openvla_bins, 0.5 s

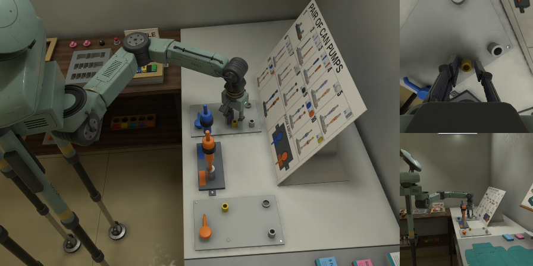R 133 -46 1356, 7 64 76, 79 43 -43, 36. Base. Camera 1053, -7 -64 -77

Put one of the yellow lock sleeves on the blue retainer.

128 128 128 128 128 128 34 128 128 128
